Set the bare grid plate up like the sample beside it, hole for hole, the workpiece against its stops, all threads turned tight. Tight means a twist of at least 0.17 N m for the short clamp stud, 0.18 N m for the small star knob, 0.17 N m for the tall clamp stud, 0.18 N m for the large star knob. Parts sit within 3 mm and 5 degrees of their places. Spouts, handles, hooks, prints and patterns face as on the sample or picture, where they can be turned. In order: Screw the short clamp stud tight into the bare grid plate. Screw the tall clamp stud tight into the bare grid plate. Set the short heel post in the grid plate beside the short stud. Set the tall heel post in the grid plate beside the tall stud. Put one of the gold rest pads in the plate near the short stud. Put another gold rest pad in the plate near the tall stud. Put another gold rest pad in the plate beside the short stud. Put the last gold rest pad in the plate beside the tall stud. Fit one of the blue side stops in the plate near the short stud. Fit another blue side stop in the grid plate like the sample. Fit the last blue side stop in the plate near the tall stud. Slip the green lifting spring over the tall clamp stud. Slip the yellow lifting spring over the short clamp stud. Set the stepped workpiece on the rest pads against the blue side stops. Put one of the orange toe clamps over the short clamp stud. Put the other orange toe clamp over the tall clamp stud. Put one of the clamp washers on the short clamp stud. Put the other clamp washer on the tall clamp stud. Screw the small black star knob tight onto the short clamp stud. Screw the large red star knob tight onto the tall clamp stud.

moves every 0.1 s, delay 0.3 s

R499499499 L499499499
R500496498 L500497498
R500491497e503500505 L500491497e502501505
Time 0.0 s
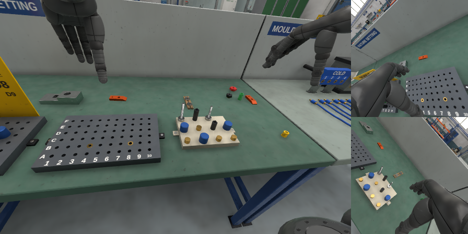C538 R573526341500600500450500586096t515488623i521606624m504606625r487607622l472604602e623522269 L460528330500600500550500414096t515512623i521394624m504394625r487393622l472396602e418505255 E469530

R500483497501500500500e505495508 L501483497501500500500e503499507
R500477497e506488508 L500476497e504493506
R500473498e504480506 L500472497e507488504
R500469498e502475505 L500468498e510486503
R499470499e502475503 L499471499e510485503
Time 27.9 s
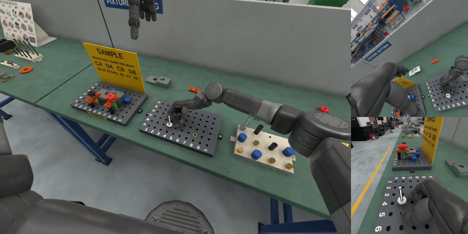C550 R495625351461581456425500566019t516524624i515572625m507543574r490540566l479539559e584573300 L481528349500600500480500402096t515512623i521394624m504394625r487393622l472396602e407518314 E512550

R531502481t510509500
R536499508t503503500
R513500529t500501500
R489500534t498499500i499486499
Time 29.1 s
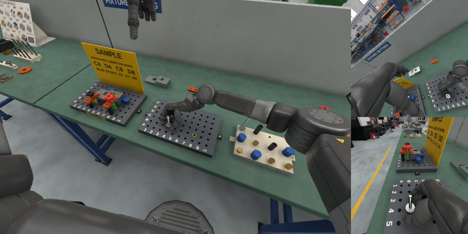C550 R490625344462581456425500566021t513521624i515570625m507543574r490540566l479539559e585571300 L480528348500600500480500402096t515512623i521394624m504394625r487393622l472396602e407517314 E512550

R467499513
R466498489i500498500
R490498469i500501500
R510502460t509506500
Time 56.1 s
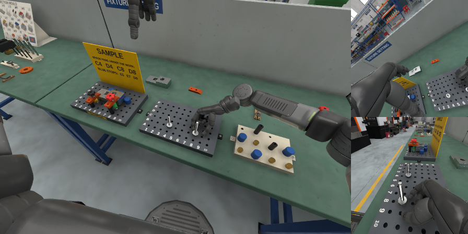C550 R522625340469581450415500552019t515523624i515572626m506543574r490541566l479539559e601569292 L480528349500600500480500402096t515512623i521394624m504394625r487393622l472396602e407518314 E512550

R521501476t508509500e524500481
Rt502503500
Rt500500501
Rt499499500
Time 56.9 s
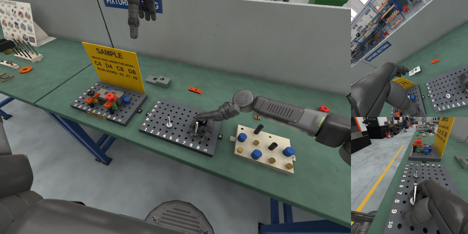C550 R521625330469581450415500552020t516523625i515573626m506543574r490541566l479539559e608568287 L480528349500600500480500402096t515512623i521394624m504394625r487393622l472396602e407517314 E512550

R495500534i499488498
R472500519i501485498e472500521
R462499495i501496499
R480498475i500501500
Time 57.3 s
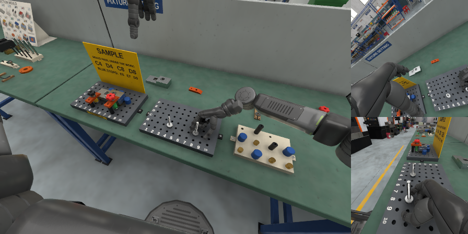C550 R526625336469581450415500552024t515523624i514581626m506543575r490541566l479539559e607569289 L480528349500600500480500402096t515512623i521394624m504394625r487393622l472396602e408517315 E512550

R507499464i500503501
R527501475t509510500
R538499503e516499487
R521499524t501501500m500500499e494500505
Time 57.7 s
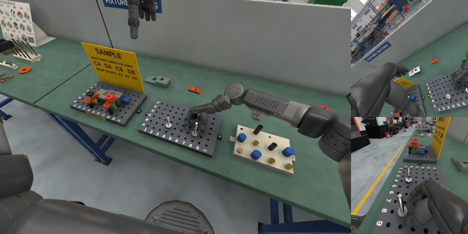C550 R516624337470581450415501552026t507515624i515568625m506543575r490541566l479539559e600568292 L480528348500600500480499402096t515512623i521394624m504394625r487393622l472396602e406517313 E512550

R494500535t499499500e475501519
R471500520i500486498e472502520
R462499495i500496499e485500510
R480499474i500499500e507497496
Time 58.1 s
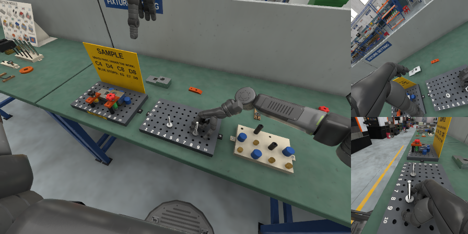C550 R526625336469581450415500552024t516524624i515582627m506543575r490541566l479539559e606568289 L480528349500600500480500402096t515512623i521394624m504394625r487393622l472396602e407518315 E512550

R508500463i499501500e525496483
R527502474t510510500
R538499503t505506500i500501500
R521499524t501502500
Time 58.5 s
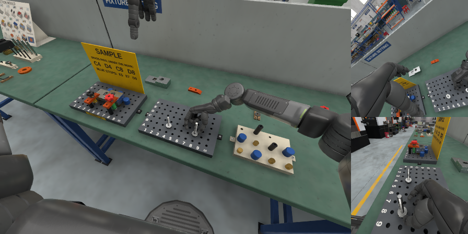C551 R516624338470581450415501552027t507514624i515570625m506543574r490541566l479539559e600568292 L480528348500600499480499402096t515512623i521394624m504394625r487393622l472396602e406517313 E512550

R495500536t499499500i499490499
R471500520i500486498
R462499494i500496499e485498511
R481498474i500499500
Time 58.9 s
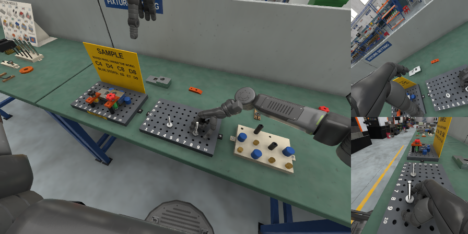C550 R526625336469581450415500552024t517524624i515582626m506543574r490541566l479539559e607568289 L480528349500600500480500402096t515512623i521394624m504394625r487393622l472396602e408518315 E512550

R508499463i500502501
R527502474t511509501
R538500502t504505500
R521499524t501501500e494501505
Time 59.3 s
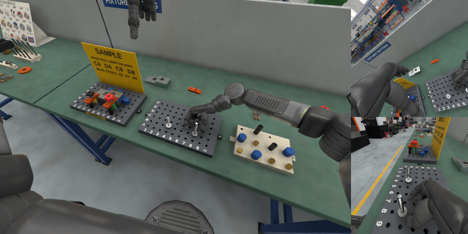C551 R516624337470581450415501552026t506515623i515570625m506543574r490541566l479539559e600568292 L480528348500600499480499402096t515512623i521394624m504394625r487393622l472396602e406517313 E512550

R494500536i499490499e475500519
R472500521t499499500i499485498e472500521
R462499495i500495499e484499511
R481498474i500499500
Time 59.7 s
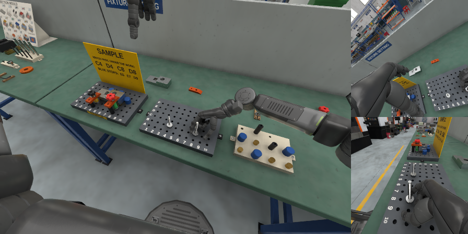C550 R526625336469581450415500552025t516523624i515583626m506543574r490541566l479539559e607569289 L480528349500600500480500402096t515512623i521394624m504394625r487393622l472396602e407518315 E512550

R507499463t503505500i500501500
R527502475t510509500i500501500
R538499503t504505500
R521499524t501501500e494501505
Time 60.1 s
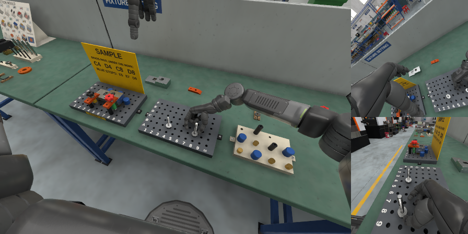C550 R516624338470581450415501552026t506515624i515570625m506543574r490541566l479539559e600568292 L480528348500600499480499402096t515512623i521394624m504394625r487393622l472396602e406518313 E512550

R495500535i499490499e475500520
R472500520t499499500i500486499e473501520
R463499495i500496500e485501510
R480498474i500499500e507497496
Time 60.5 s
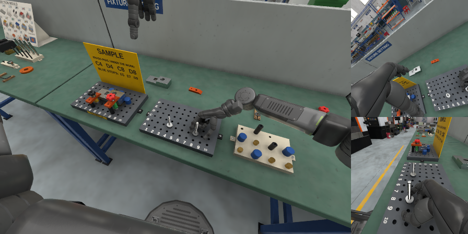C550 R526625336469581450415500552024t516524624i515582626m506543574r490541566l479539559e606569289 L480528349500600500480500402096t515512623i521394624m504394625r487393622l472396602e407518315 E512550

R507499464i500501500e525497482
R527502474t511509501i500501500e528500478
R538500502e517501486
R521500523t501501500e494502504
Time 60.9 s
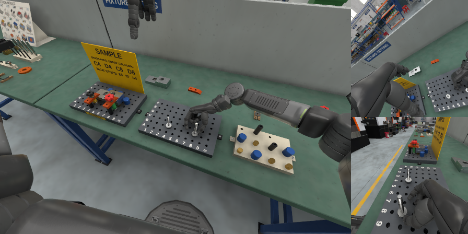C551 R516624338470581450415500552026t506515624i515570625m506543574r490541566l479539559e600568292 L480528348500600500480499402096t515512623i521394624m504394625r487393622l472396602e406517313 E512550

R495500535i499490499e475503519
R472500520i500486499e472502520
R462500494i500496499e485500511
R480498474i499500500e507496496
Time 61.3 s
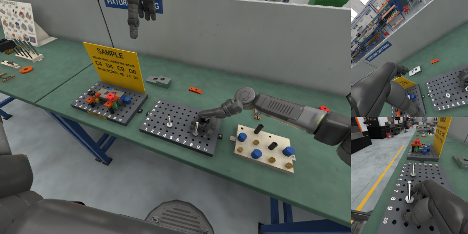C550 R526625336469581450415500552024t516524625i515582626m506543574r490541566l479539559e607568290 L480528349500600500480500402096t515512623i521394624m504394625r487393622l472396602e408517315 E512550

R507499463i500502500e525497482
R520502467t511509501e528500478
R518500484t504505500
Rt501501500
